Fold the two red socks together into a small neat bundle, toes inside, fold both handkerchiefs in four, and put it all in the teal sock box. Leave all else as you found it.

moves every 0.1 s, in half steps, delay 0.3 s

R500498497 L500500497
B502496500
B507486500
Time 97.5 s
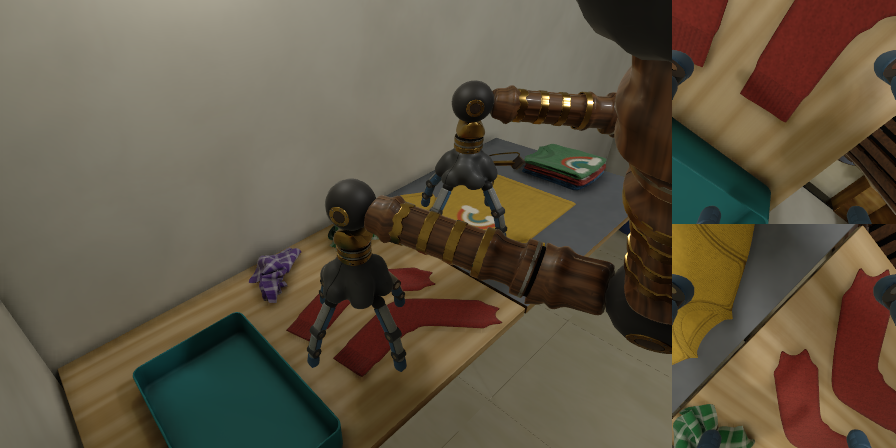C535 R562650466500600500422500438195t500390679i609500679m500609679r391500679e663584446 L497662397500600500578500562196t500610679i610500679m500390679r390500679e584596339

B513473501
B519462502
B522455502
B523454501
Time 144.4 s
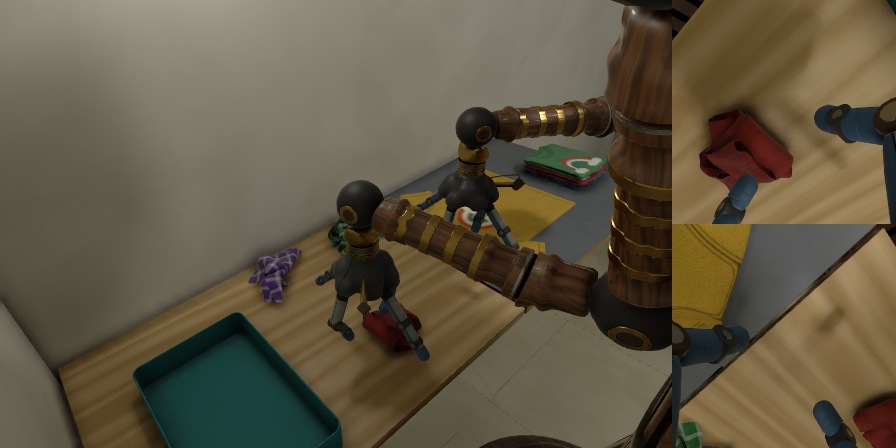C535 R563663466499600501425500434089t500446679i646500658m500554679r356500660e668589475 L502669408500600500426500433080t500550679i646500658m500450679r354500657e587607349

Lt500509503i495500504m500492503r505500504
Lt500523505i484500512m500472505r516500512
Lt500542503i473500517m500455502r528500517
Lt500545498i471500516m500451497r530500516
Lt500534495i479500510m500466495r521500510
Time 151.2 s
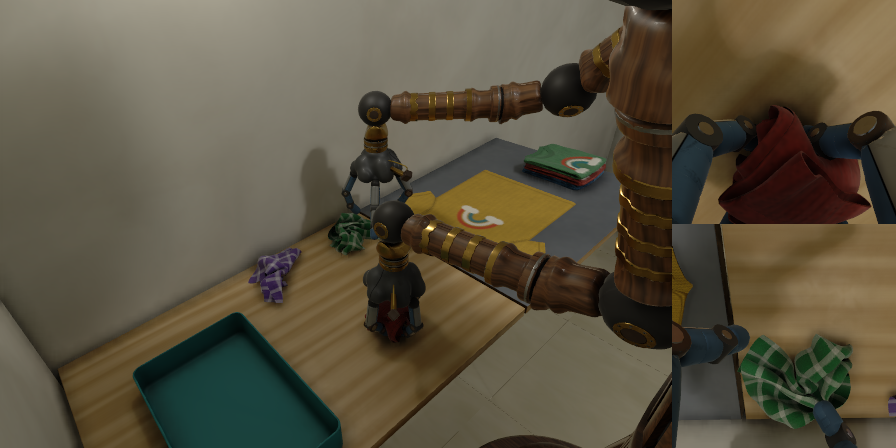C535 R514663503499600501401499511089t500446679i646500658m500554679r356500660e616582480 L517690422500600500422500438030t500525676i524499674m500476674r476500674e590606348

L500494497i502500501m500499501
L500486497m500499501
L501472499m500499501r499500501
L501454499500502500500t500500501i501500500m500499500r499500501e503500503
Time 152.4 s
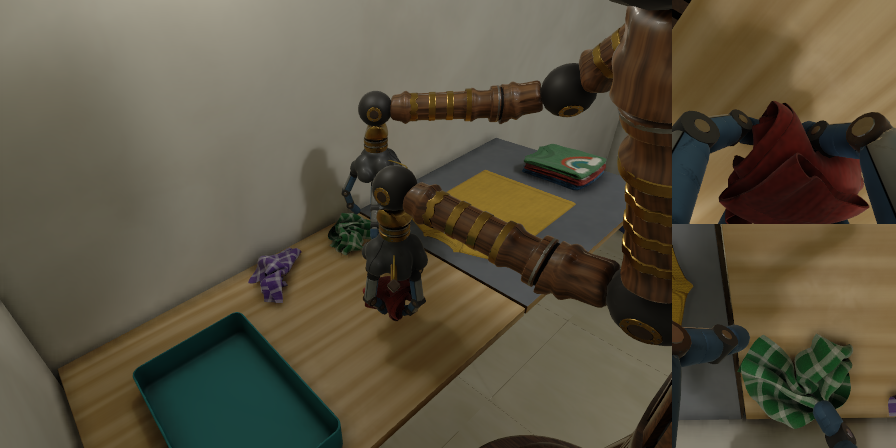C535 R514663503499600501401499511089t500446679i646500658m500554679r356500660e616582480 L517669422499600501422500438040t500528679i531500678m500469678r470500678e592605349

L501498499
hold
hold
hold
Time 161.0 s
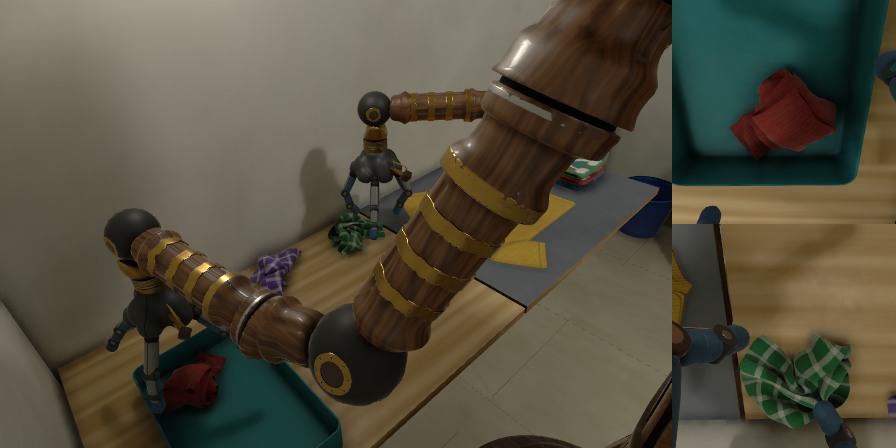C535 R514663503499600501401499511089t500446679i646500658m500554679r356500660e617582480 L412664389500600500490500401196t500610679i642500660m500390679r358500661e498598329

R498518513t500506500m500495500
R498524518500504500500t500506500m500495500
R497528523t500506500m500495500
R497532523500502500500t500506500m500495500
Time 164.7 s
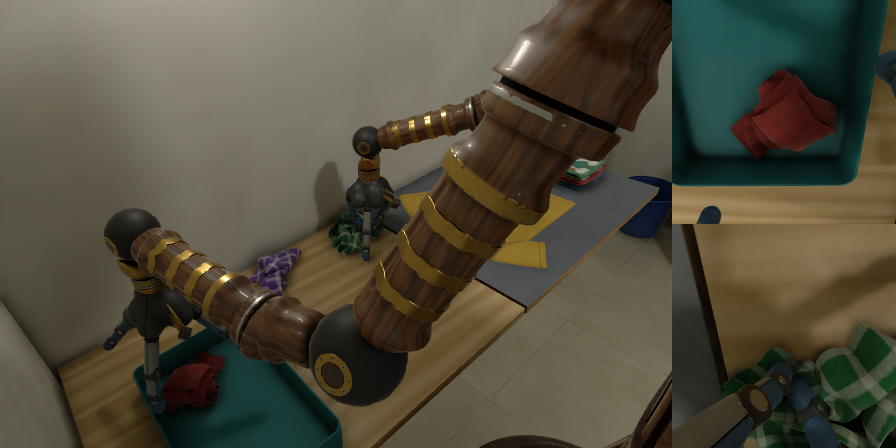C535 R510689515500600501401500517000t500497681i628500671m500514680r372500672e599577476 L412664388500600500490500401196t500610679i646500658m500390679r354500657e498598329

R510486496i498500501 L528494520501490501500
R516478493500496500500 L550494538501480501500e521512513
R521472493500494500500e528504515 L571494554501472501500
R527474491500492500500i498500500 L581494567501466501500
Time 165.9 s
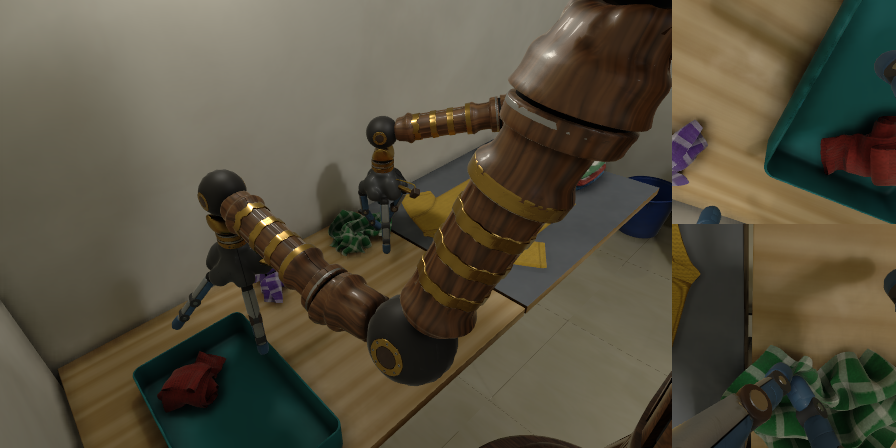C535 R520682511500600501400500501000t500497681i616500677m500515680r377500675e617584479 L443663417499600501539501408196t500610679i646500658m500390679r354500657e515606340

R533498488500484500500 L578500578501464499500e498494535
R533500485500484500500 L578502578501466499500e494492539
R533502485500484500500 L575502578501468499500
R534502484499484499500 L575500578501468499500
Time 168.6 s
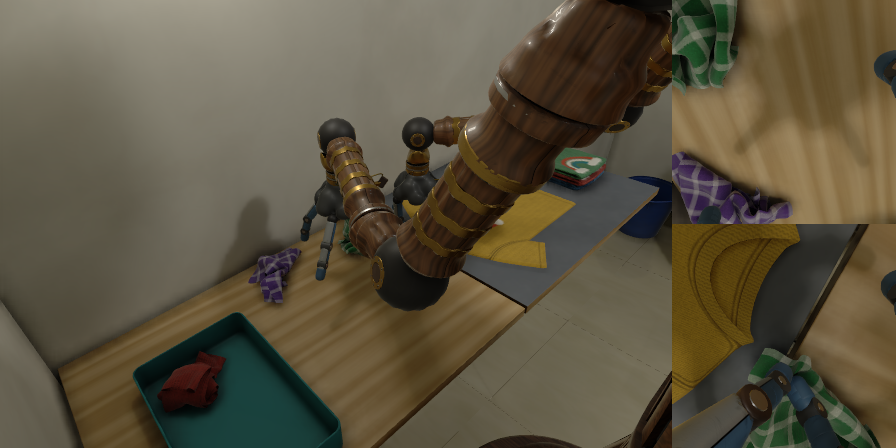C535 R541681504499600500406499466000t500497681i615500677m500515680r377500675e640591476 L491664467500600500592501461196t500608679i646500658m500392679r354500657e518602365

R485422461503524506500 L465494395500558503500t500495500m500512500
R482422459501528510500 L467494396500558503500t500495500m500512500
R478422451500532514500 L468494397497556503500t500493500m500512500
R473422440495540518500 L467492399496554504500t500493500m500512500
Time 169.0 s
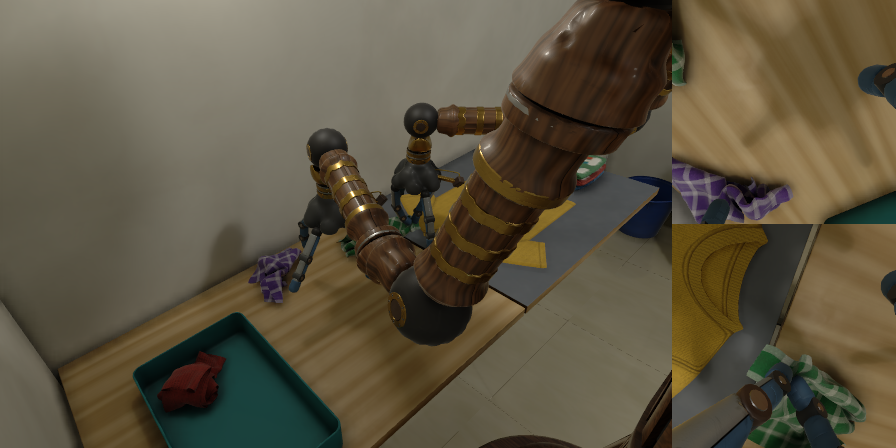C535 R538668498496600503403496478000t500497681i615500677m500515680r377500675e643593473 L485663450499600502575502434168t500594679i646500658m500407679r354500658e524607352

R469424427494546523500e496532443 L467494402496554504500t500492500m500512500
R466426422494550525500e493536432 L468494400496554504500t500492500m500512500
R465426420492552527500e489536422 L468494400497554506500t500492500m500512500
R465424420492552527500e483532419 L468492400497554506500t500492500m500512500
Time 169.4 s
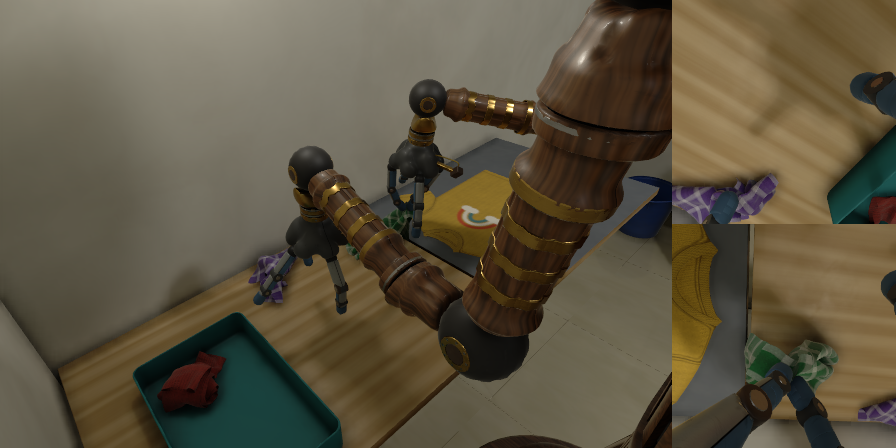C535 R533651488486599504401486503000t500497681i615500677m500514680r377500675e644598465 L478661428498600503540504408145t500586679i646500658m500422679r354500658e539611343

R465426420492552527500e482528420 L467494402496554504500t500492500m500512500
R464432419492552527500e477522430 L469494405496552504500t500491500m500505500
R462438420488552525500e474514447 L471494409494548506500t500489500m500505500
R462450420481550518500 L473494417494544506500t500488500m500503500
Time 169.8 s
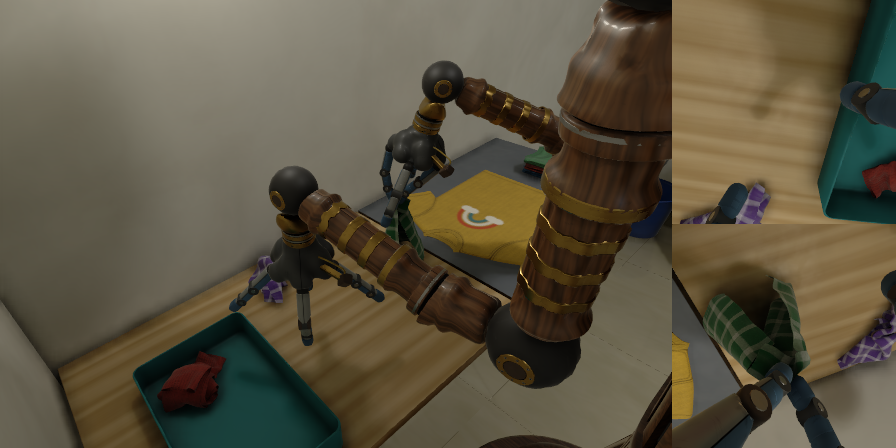C535 R525634472469595508414469540000t500497681i615500677m501514680r377500675e642606448 L471660408497600504499504400120t500576679i646500658m500436679r354500658e553613341

R461462419474550514500 L476494426496540504500t500488500
R461472419470548512500 L479494432496538504500t500493499i499500501m500512498r501500501
R462476420469548511500 L479494434494536503500t500499500i500501500m500501500r500501500
R463476421467548509500 L480494436494536503500t500499500r500501500
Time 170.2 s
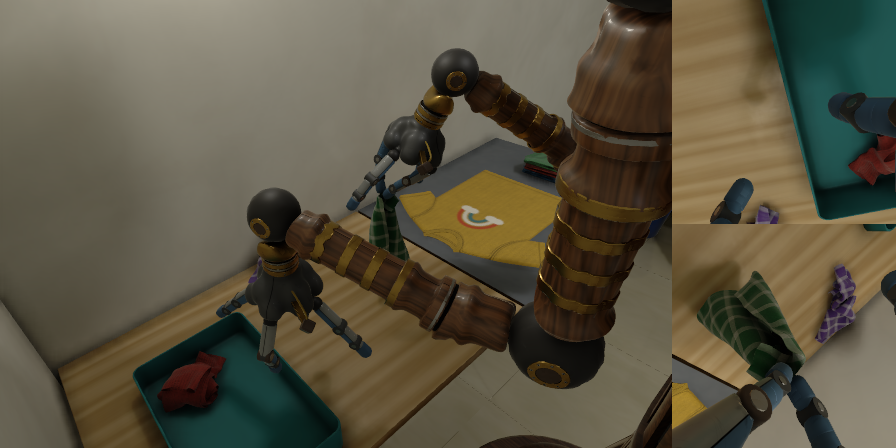C535 R517621455458590514442462572000t500497681i615500677m501514680r377500675e636609438 L464659388495600504462501407100t500563679i646500658m500444679r354500658e559613341

R465476420467548509500e460490505 L480494436496536504500r500500499
R466478424469546511500e465492501 L481494437496534504500t500498500i500500499
R469480430471542511500 L484494443497530503500r498499498
R478484449477530508500 L490496457497522503500i502499498r495500496
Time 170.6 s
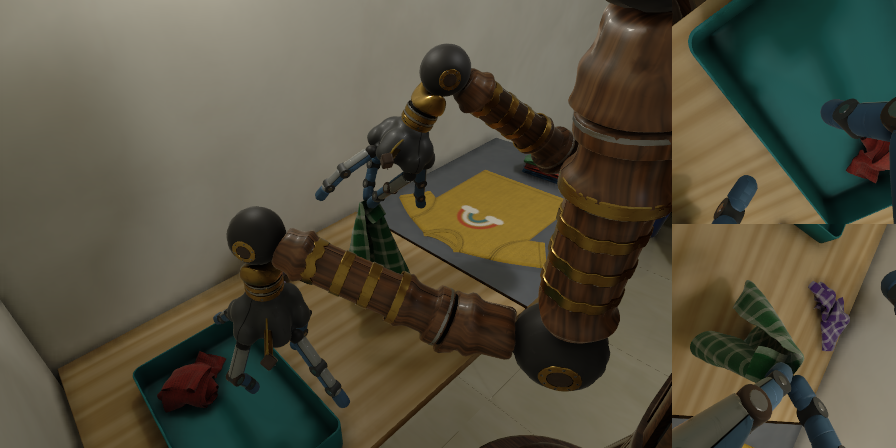C535 R507615438456590509476479595000t500497681i615500677m501514680r377500675e627607438 L459658374494600503437498422089t500557679i646500658m500448679r354501658e560613340

R487488469486518505500 L495496474497514503500r495500496
R496494487493510504500 L499496490r498500498
Li504500496
L503498500500500500500r499500499
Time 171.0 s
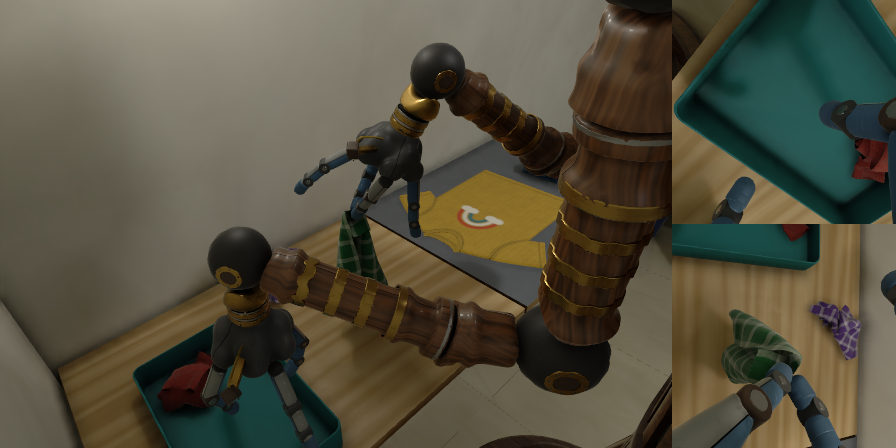C535 R500611423453588505507498600000t500497680i615500677m502514680r377500675e619605438 L455657362492600503421496438089t500555679i642500661m500446679r356500660e560613339

hold
Li504500496
Li503500497
hold
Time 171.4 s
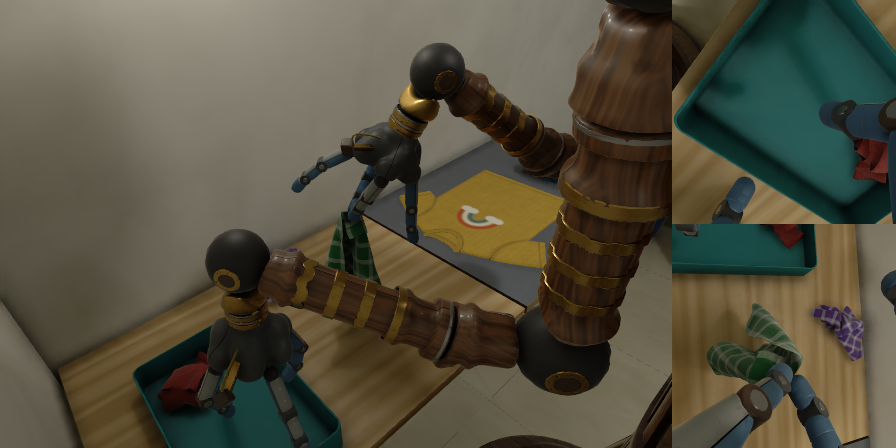C535 R499611421452588504511502599000t500497680i615500677m502514680r377500675e619606437 L455657361492600502420495441089t500555679i643500660m500446679r356500660e560613339

L504498502
hold
Li503500497
hold
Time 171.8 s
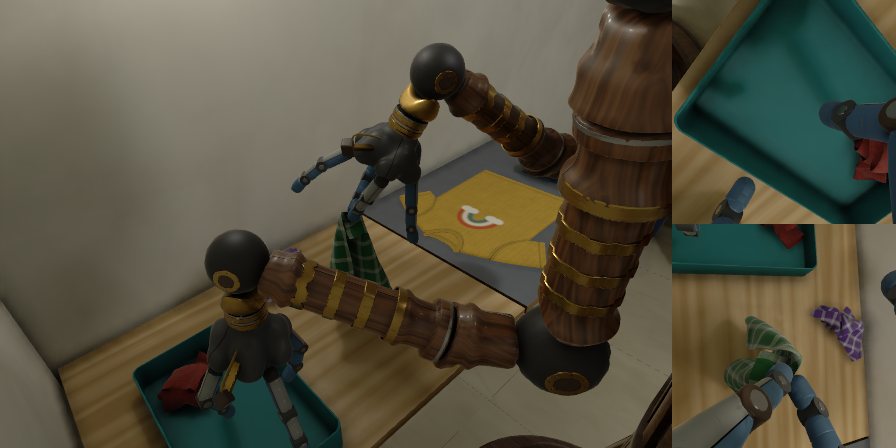C535 R499611421452588504511502599000t500497680i615500677m502514680r377500675e619606437 L455657360492600502420495441089t500555679i643500661m500446679r355500659e559613339

hold
Li503500497
hold
Li503500497
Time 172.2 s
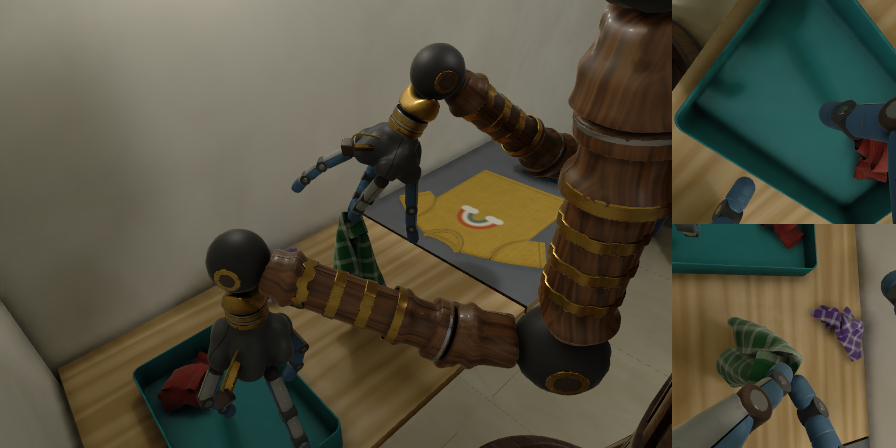C535 R499611421452588504511502599000t500497680i615500677m502514680r377500675e619606437 L455657361492600502420495441089t500555679i641500662m500446679r355500659e560613339

Li503500497
Li503500497
Li503500497
Li503500497
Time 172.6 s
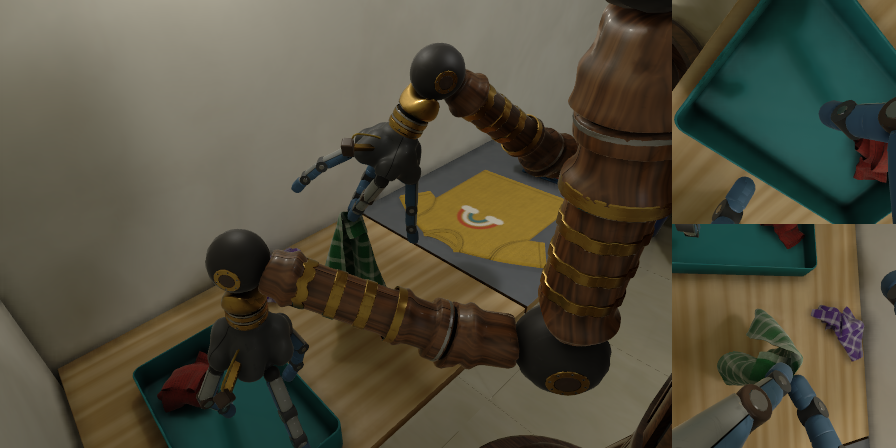C535 R499611421452588504511502599000t500497680i615500677m502514680r377500675e619606437 L455657361492600502420495440089t500555679i640500663m500446679r355500659e560613339

Li504500496
hold
Li506500495
hold
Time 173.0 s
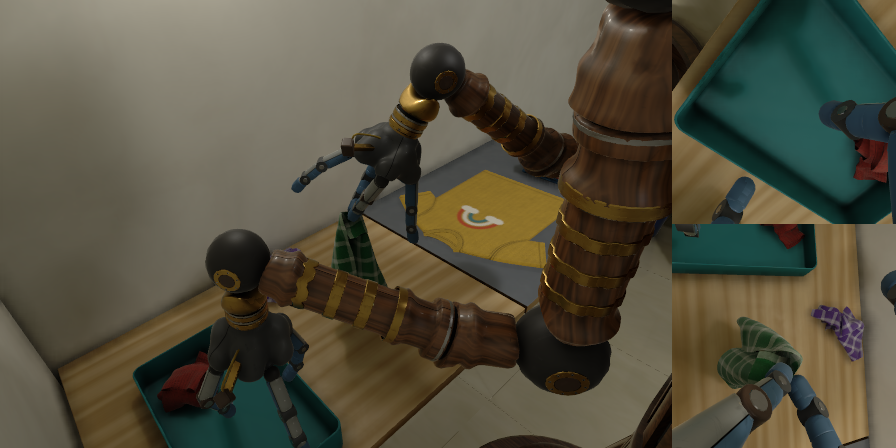C535 R499611421452588504511502599000t500497680i615500677m502514680r377500675e619606437 L455657361492600502420495440089t500555679i637500665m500446679r355500659e560613339

hold
Li505500496
Li505500496
Li505500496
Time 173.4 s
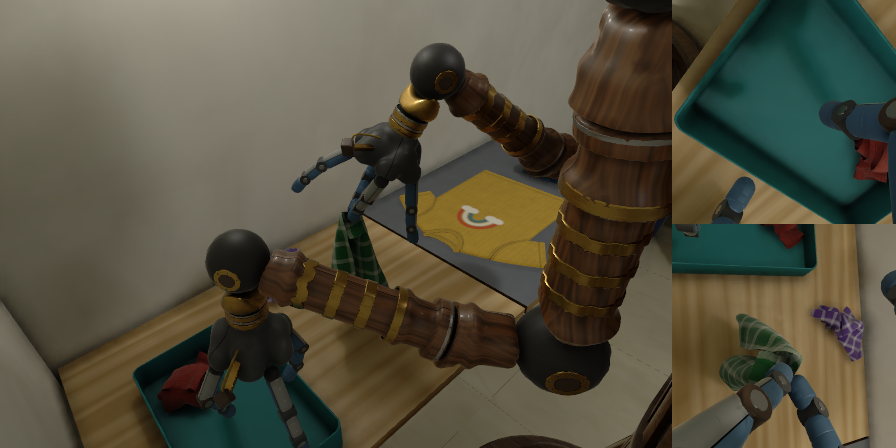C535 R499611421452588504511502599000t500497680i615500677m502514680r377500675e619606437 L455657361492600502420495440089t500555679i638500664m500446679r355500659e560613339

Li505500496
hold
hold
hold
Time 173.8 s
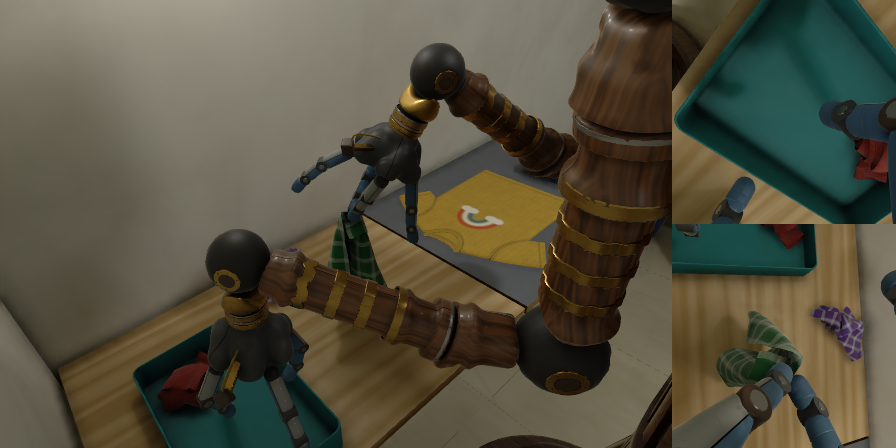C535 R499611421452588504511502599000t500497680i615500677m502514680r377500675e619606437 L455657361492600502420495440089t500555679i643500660m500446679r355500659e560613339

hold
hold
hold
hold
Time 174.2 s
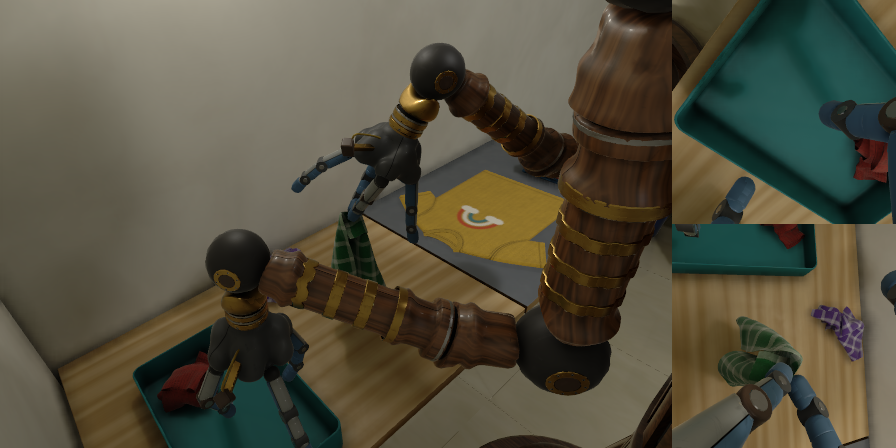C535 R499611421452588504511502599000t500497680i615500677m502514680r377500675e619606437 L455657361492600502420495440089t500555679i644500659m500446679r355500659e560613339

hold
hold
hold
hold
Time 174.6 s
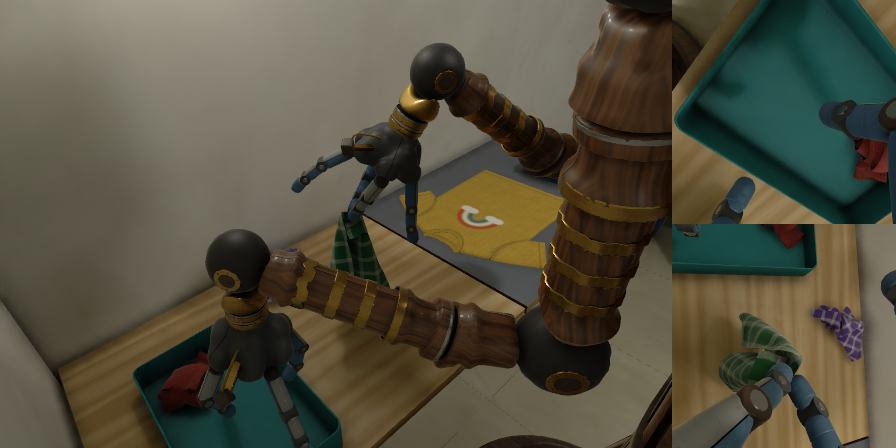C535 R499611421452588504511502599000t500497680i615500677m502514680r377500675e619606437 L455657361492600502420495440089t500555679i644500659m500446679r355500659e560613339

hold
hold
hold
hold
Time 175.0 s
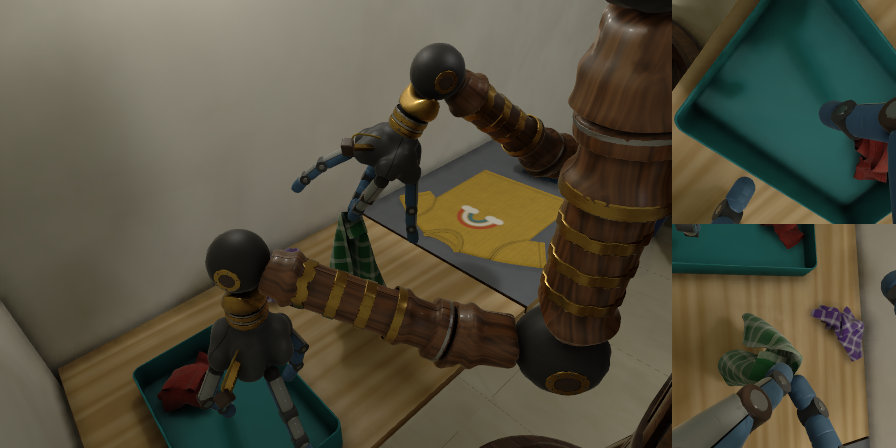C535 R499611421452588504511502599000t500497680i615500677m502514680r377500675e619606437 L455657361492600502420495440089t500555679i644500659m500446679r355500659e560613339

hold
hold
hold
hold
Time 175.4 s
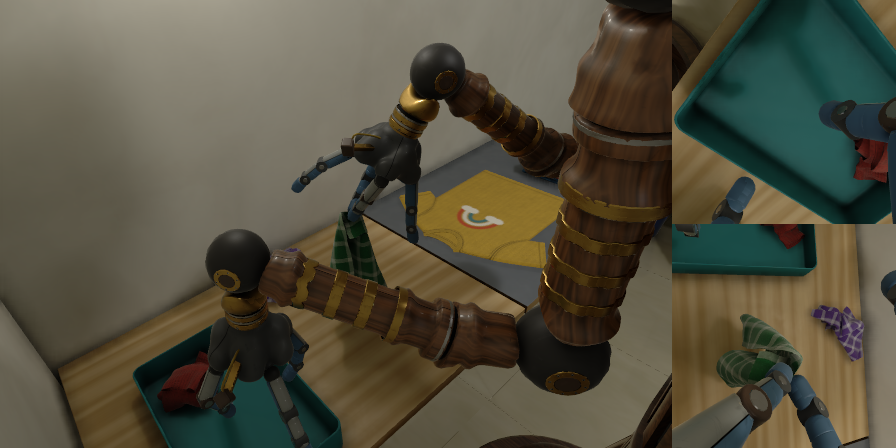C535 R499611421452588504511502599000t500497680i615500677m502514680r377500675e619606437 L455657361492600502420495440089t500555679i644500659m500446679r355500659e560613339

hold
hold
hold
hold
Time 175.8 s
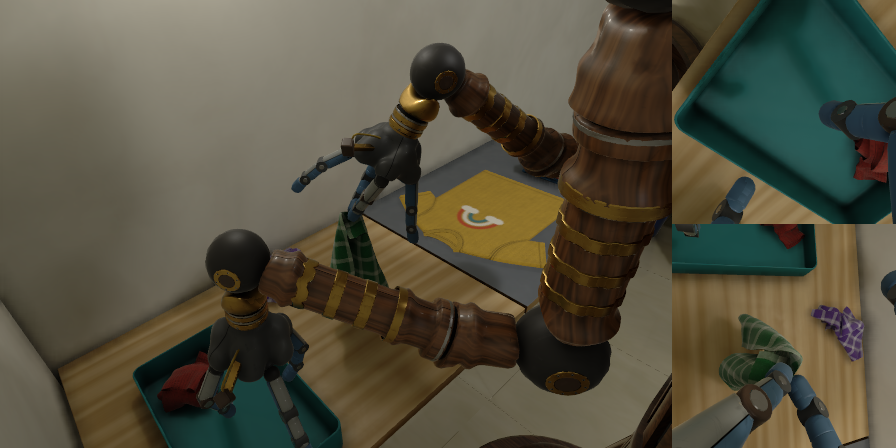C535 R499611421452588504511502599000t500497680i615500677m502514680r377500675e619606437 L455657361492600502420495440089t500555679i644500659m500446679r355500659e560613339

hold
hold
hold
R507500499497506500500
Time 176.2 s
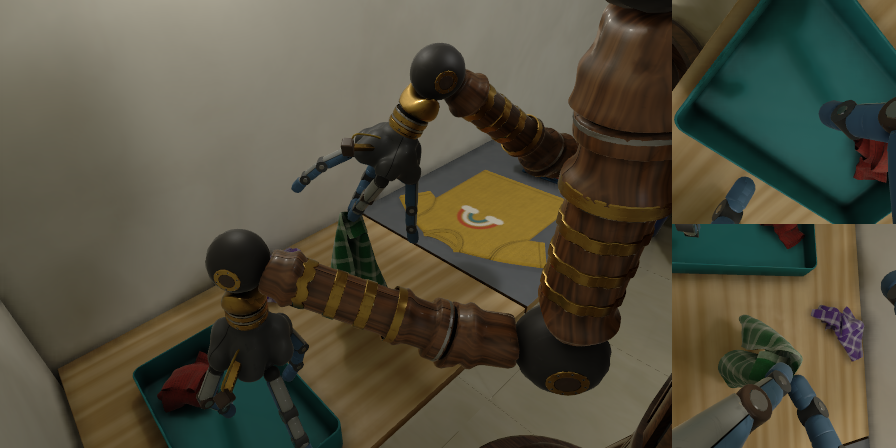C535 R499611421452588504511502599000t500497680i615500677m502514680r377500675e619606437 L455657361492600502420495440089t500555679i644500659m500446679r355500659e560613339

R509500497492516500500
R513502496483530502500
R517506495477540502500
R518518502477542500500 L504498502
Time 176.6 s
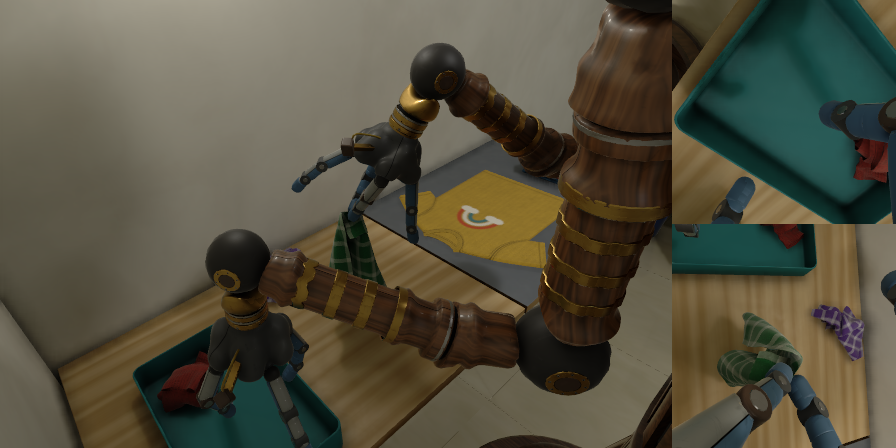C535 R499611421452588504513503599000t500497680i615500677m502514680r377500675e619606436 L455657361492600502420495440089t500555679i644500659m500446679r355500659e560613339

R515530519482538498500 L507498504
R512546536487530495500 L513500510499500499500
R510558551493522493500 L517502517499498499500
R510562562499512487500 L522502526501498499500
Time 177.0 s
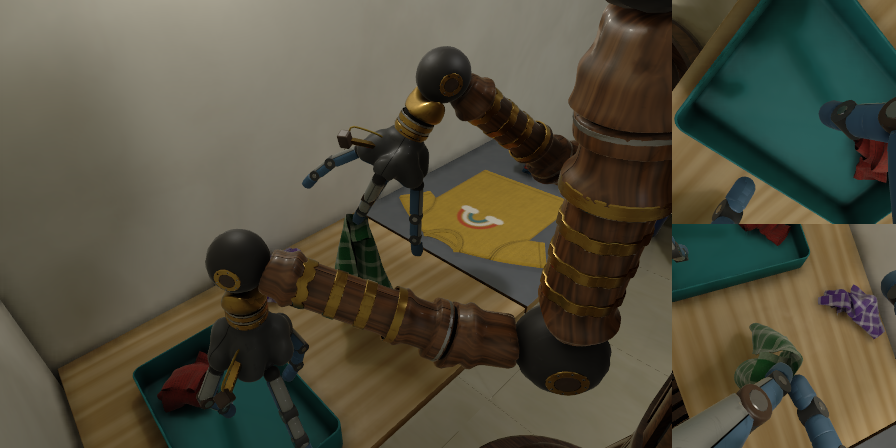C535 R502613421453588504538517591000t500497680i615500677m502514680r377500675e622608431 L455657361492600502420495440089t500555679i644500659m500446679r355500659e560613339

R507564565500506483500e494494528 L528502532501498499500
R509564567500502480500 L532504536501496499500
R510564568499502479500 L532504539500496497500
R509564567499502479500 L534504542500496497500e515496510
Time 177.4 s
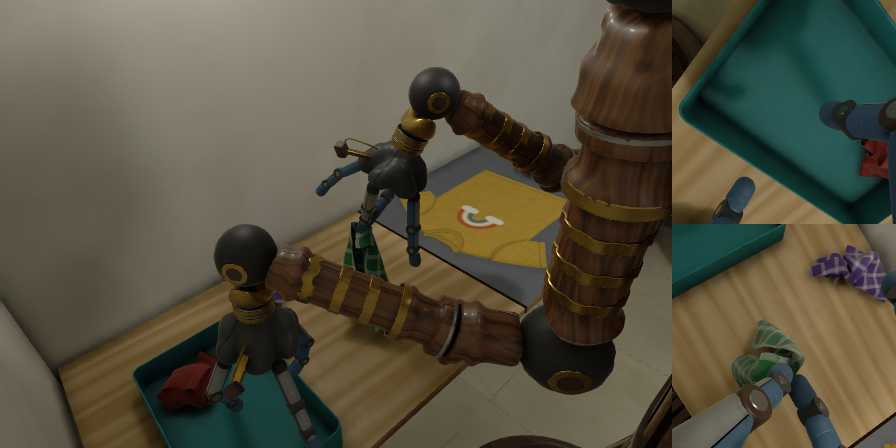C535 R504625431459591506555520582000t500497680i615500677m502514680r377500675e625609428 L458657364493600502420496440089t500555679i644500659m500446679r355500659e561613340

R509562567499500479500 L540506548500496497500
R510562568498500480500 L546506553500494497500
R509562567496500482500 L548506556500494497500
R507562568496500482500 L550506558500494497500
